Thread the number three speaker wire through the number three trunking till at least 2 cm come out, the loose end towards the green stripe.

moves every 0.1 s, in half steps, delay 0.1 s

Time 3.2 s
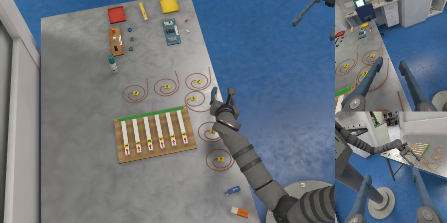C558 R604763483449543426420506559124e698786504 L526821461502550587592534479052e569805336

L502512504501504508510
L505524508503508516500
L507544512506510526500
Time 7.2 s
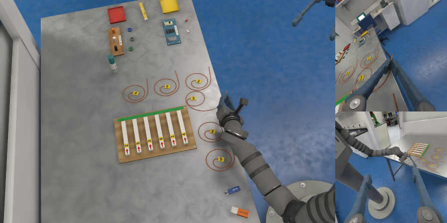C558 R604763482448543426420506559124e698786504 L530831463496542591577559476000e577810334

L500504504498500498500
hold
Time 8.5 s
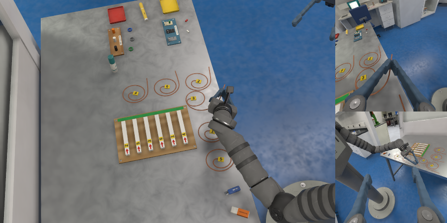C558 R604763482449543426420506559124e698786504 L527821463510550586591531472000e565802338

hold
hold
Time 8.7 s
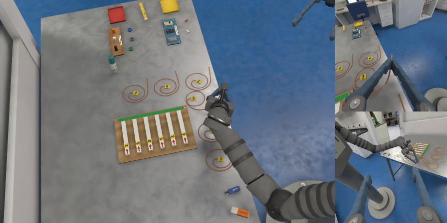C558 R604763483449543426420506559124e698786504 L526818463514551585593522471000e563800340

hold
L500500500
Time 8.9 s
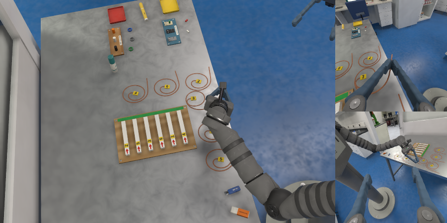C558 R604763483449543426420506559124e698786504 L526818463514552584593522471000e562800340

L498498500
L494488500502494496500
L486474501502486494500
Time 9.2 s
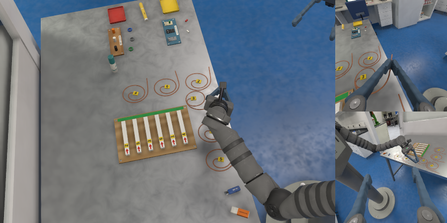C558 R604763483449543426420506559124e698786504 L526818463514551585594521472000e562800340

L476454500505474490500
L468438500507466487500
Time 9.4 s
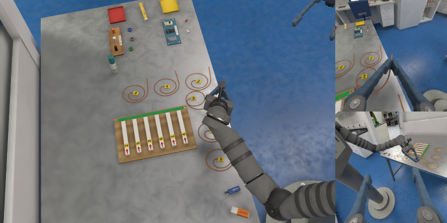C558 R604763483449543426420506559124e698786504 L524814463510550586596519478000e563800340

L464428499507460483500
L460422499507456483500e517510513
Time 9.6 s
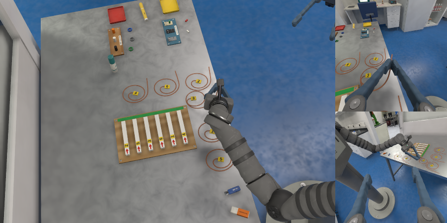C558 R604763483449543426420506559124e698786504 L521808463502548588598515489000e564801340

L458418499509456483500e517510521
L458414499509456485500e512504525
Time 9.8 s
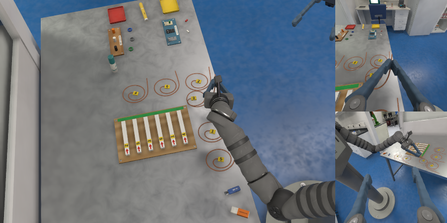C558 R604763483448543426420506559124e698786504 L517801463493547588600510503000e565802341

L456400501513460485500e489488517
L456386503515464489500e477478518
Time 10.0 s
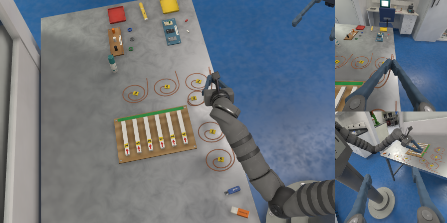C558 R604763483449543426420506559124e698786504 L515796463486545588599506512000e566802342

L458374505518476493500e471472520
L464368504520486499500e472470526
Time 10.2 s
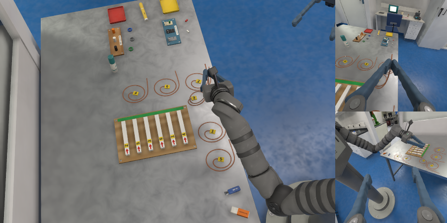C558 R604763482449543426420506559124e698786504 L511786463479541589597502523000e564800344

L468366506520494503500e470466528
L470366506523498506500e470464528
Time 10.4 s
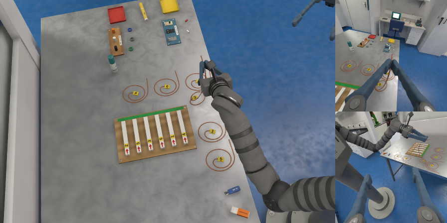C558 R604763482449543426420506559124e698786504 L507771464475535590596500526000e560796347

L470364506523500506500e470462530
L470364506523500506500
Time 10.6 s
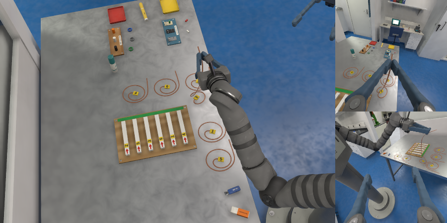C558 R604763483449543426420506559124e698786504 L504760464475528592596500526000e557793350

L468366504523500506500
L468372502523500506500
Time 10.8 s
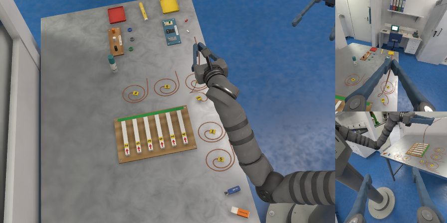C558 R604763483449543426420506559124e698786504 L502748465474522594596500526000e554789352

L459386489518498505500
L452400475516500505500e473460510
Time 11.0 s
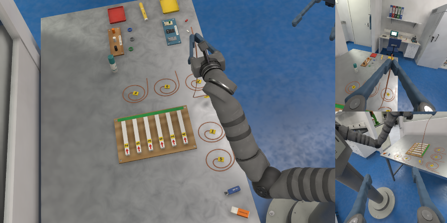C558 R604763483449543426420506559124e698786504 L499737465474516595596500526000e551785354

L441424456512500503500
L434444442510500503500
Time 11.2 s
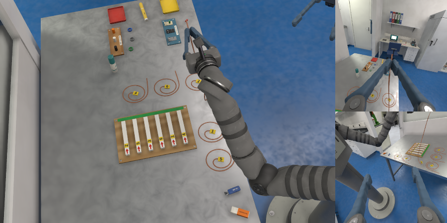C558 R604763483449543426420506559124e698786504 L495731463474513596596500526000e550783354

L423464425506500502500
L416480412
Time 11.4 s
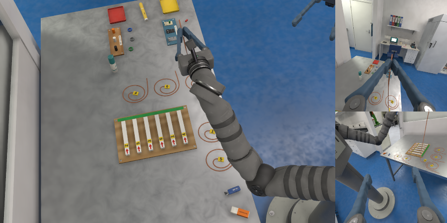C558 R604763483448543426420506559124e698786504 L489727457474510596596500526000e547780353

L409490404e470474446
L409496400500502500500e472472448
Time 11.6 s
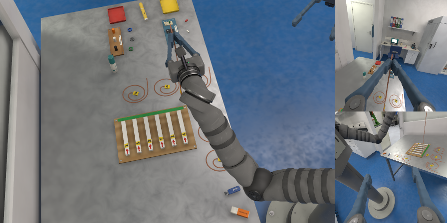C558 R604763483448543426420506559124e698786504 L480725447474509596597500526000e543777346

L409496400e472468450
L409496398e470462448
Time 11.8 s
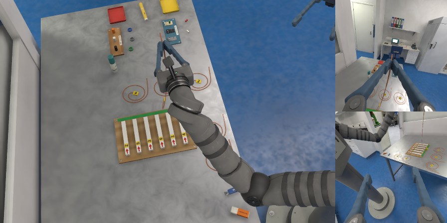C558 R604763483448543426420506559124e698786504 L472725439475509596597500525000e541774342

L407496398e470458450
L407494400e471450454
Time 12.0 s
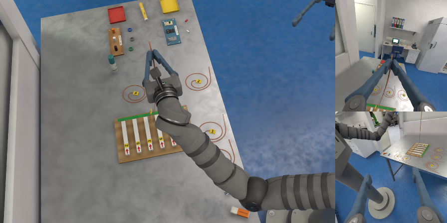C558 R604763483448543426420506559124e698786504 L466725432475509596597500525000e540773339

L407496400500500500500e471444458
L409496400500502500500e471436462
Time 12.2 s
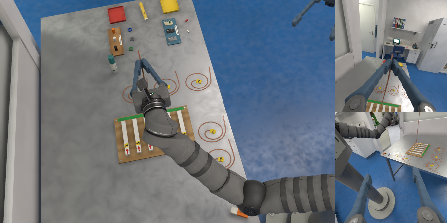C558 R604763483448543426420506559124e698786504 L458724424475509596597500525000e537768335

L411498400
L413502406
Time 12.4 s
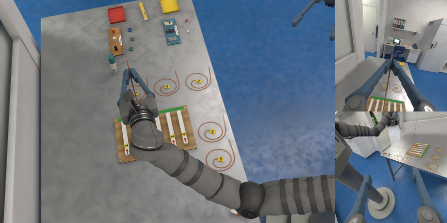C558 R604763483448543426420506559124e698786504 L448724413476509597597500524000e533760330

L426514421496500500500
L442526438494500498500
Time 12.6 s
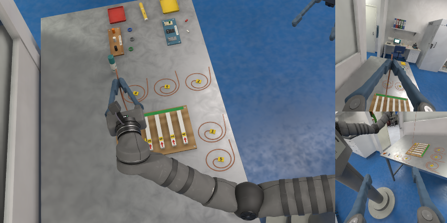C558 R604763482448543426420506559124e698786504 L441725405477509597597500523000e531753328

L461540459490500499500
L474552472490500497500
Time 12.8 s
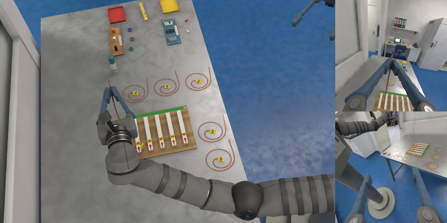C558 R604763483448543426420506559124e698786504 L437728401477511597597500523000e530748327

L485562485488500497500
L493570492486500497500
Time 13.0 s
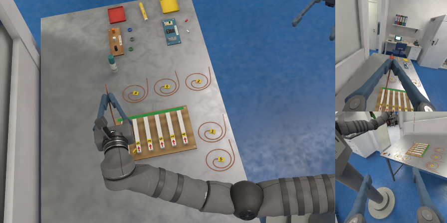C558 R604763483448543426420506559124e698786504 L436733399478515596597500523000e530747326

L498576498484500497500
L502582500482502495500
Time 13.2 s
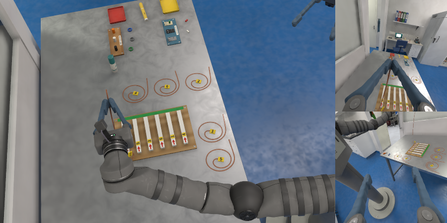C558 R604763483449543426420506559124e698786504 L435739399478519596597500523000e530748326

L510586501482502495500
L520590501480502495500e510540495
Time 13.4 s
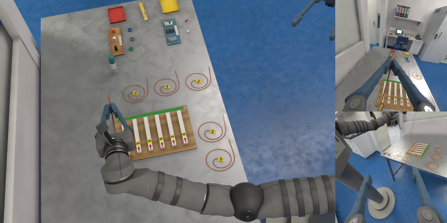C558 R604763483449543426420506559124e698786504 L436746399479525595598500522000e530749325

L534604502478502496500
L546614503476504496500
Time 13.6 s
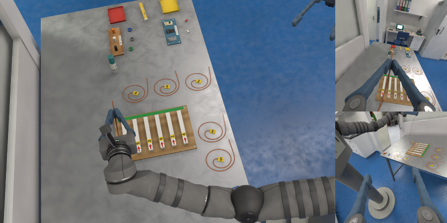C558 R604763482449543426420506559124e698786504 L437752399479529593598500522000e531751325

L557622506474504498500
L561622512474504500500
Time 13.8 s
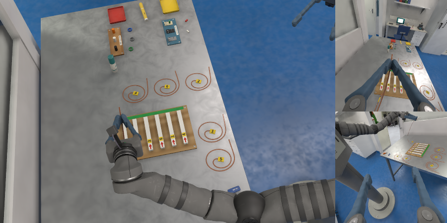C558 R604763483448543426420506559124e698786504 L442762399481536591598500521000e533758323

L564618522476504506500
L566612529481502511500e547590481
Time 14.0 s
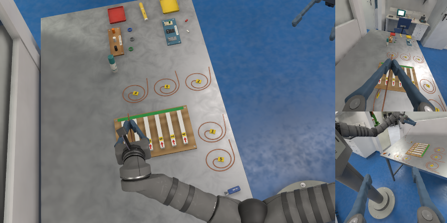C558 R604763483448543426420506559124e698786504 L448775401481545587598503520000e537768319

L571608539483502519500e557596486
L571604547488502523500e564596492
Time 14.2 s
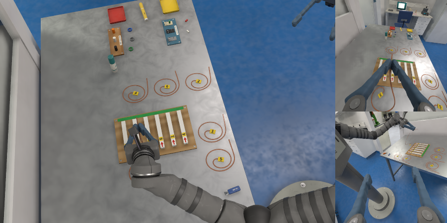C558 R604763483448543426420506559124e698786504 L454785404479548585598509519000e542777318

L569604547490502525500e566590493
L563606544492500523500e566582499
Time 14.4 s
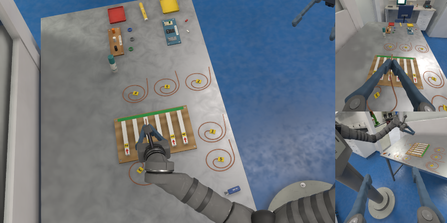C558 R604763483448543426420506559124e698786504 L460794408476550583597517518000e547785317

L553612534493500517500e562572504
L538616521497500510500
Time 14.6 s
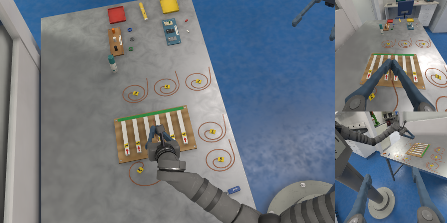C558 R604763483449543426420506559124e698786504 L464801411473550582596522518000e550788317

L518606499500500502500
L501586480502500496500
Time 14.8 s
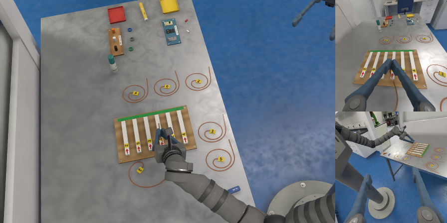C558 R604763483448543426420506559124e698786504 L467811413472550582595525517000e555794318

L481558457501498490500
L468536442501498486500
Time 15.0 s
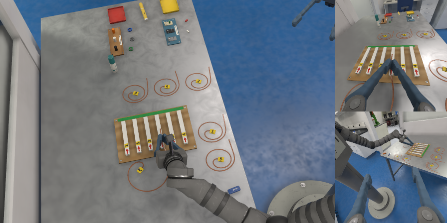C558 R604763483448543426420506559124e698786504 L467818411472550582596524518000e558796318

L463522432501498480500
L463516430500498476500
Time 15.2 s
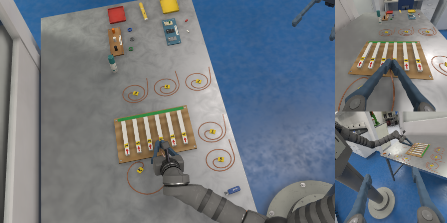C558 R604763483448543426420506559124e698786504 L464821405474551582596519519000e557795317

L467514434500498472500
L472516438500498472500
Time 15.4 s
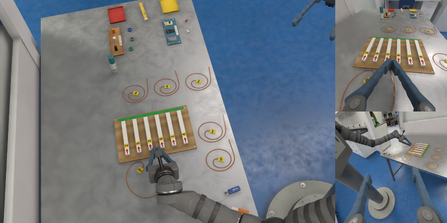C558 R604763483448543426420506559124e698786504 L460823398479553582598510519000e552790315

L481516451500498478500
L488516469
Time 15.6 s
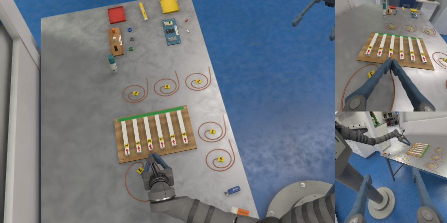C558 R604763483448543426420506559124e698786504 L458824393482554582598502520000e549787314

L495512482e494494506
L497508492498500498500
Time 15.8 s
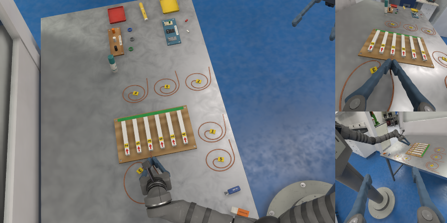C558 R604763482449543426420506559124e698786504 L458825392483554582598500520000e549786314

L498504496
L498502498
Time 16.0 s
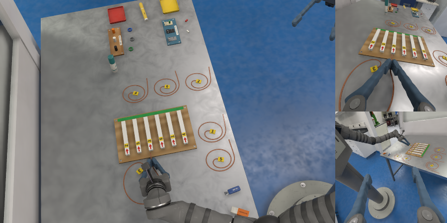C558 R604763483449543426420506559124e698786504 L458826391483555582598500520000e549786315

hold
hold
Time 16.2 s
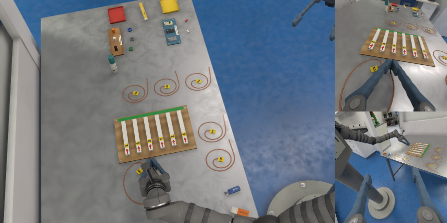C558 R604763483449543426420506559124e698786504 L457826391483555582598500520000e549786315

hold
hold
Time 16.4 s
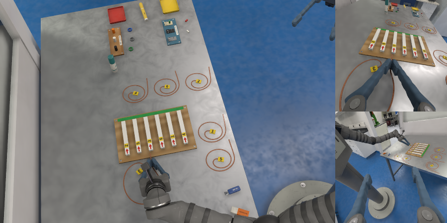C558 R604763483449543426420506559124e698786504 L457826391483555582598500520000e549786315

L500506506492502499500
L503510514486502497500
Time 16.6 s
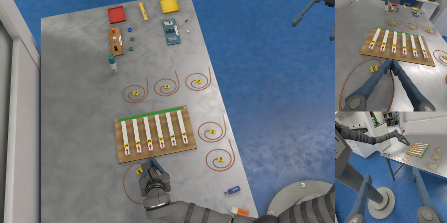C558 R604763482449543426420506559124e698786504 L457826391484556581598500520000e548785315

L504514524480502495500
L504514528482502495500
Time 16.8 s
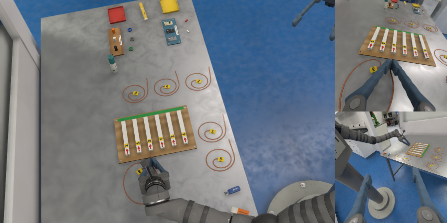C558 R604763483449543426420506559124e698786504 L458828393485561578598500519000e547784317

L498508528486502497500
L496504528
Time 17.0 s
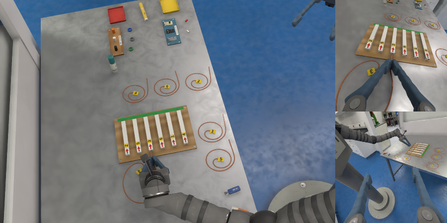C558 R604763483449543426420506559124e698786504 L458829395486564575598500518000e546783319

L494500534
L493500539
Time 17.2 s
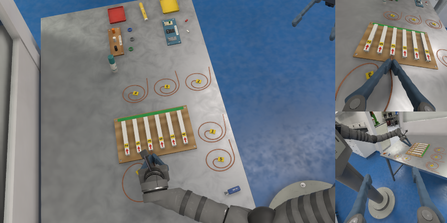C558 R604763482449543426420506559124e698786504 L457829397487565575598500518000e545782320

L493500539
L494500534
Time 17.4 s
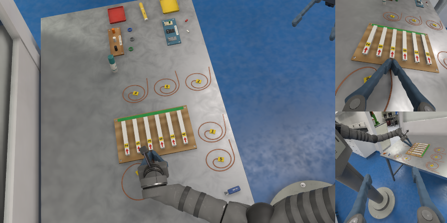C558 R604763482449543426420506559124e698786504 L457829401487565574598499518000e544781323

L495500520
hold
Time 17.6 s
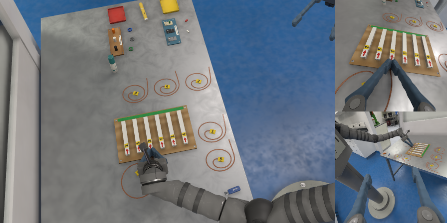C558 R604763483449543426420506559124e698786504 L456829403487565574598500518000e543780326

hold
hold
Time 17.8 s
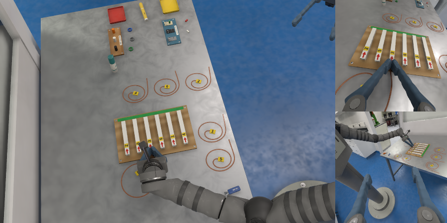C558 R604763483449543426420506559124e698786504 L456829404487566574598500518000e543779327

hold
hold
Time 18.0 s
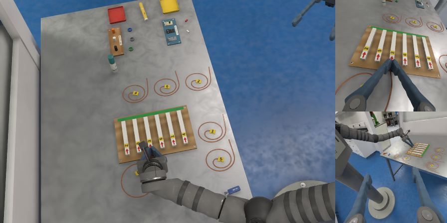C558 R604763483449543426420506559124e698786504 L456829404487565574598500518000e543779327

L500500500500500500528
hold
hold
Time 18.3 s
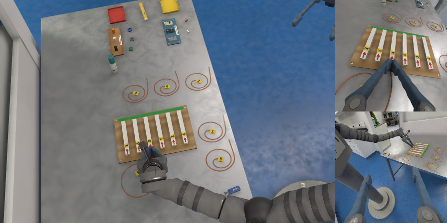C558 R604763483449543426420506559124e698786504 L456829404487566574598500518000e543779327

hold
hold
